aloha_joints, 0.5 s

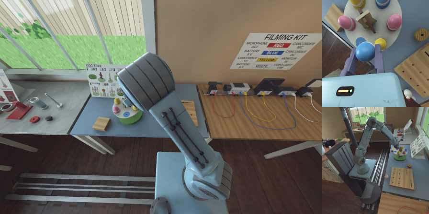R joints -63 35 -30 112 80 27 84, 477 392 234, 33 45 -83, 79 -61 -1, 40. Torso joints 577. Base. Head 2 53. Camera 14 187 776, 61 2 -80, 4 -100 0
[-1.103, 0.612, -0.529, 1.958, 1.396, 0.463, 1.474, 0.55, 0.577, 0.000, 0.000, 0.000, 0.035, 0.920]

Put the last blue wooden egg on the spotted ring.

[-1.127, 0.735, -0.458, 1.933, 1.667, 0.484, 1.146, 0.42, 0.577, 0.000, 0.000, 0.000, 0.034, 0.920]
